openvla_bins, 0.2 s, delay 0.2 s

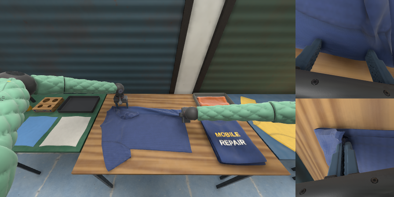R 279 143 866, 0 23 97, -3 97 -23, 2. L -232 77 966, 0 74 67, -100 0 0, 80. Base. Head 0 41. Camera 1517, 0 -75 -67

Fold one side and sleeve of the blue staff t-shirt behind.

128 129 126 128 128 128 70 128 128 128 128 128 128 185 128 128 128 128 128
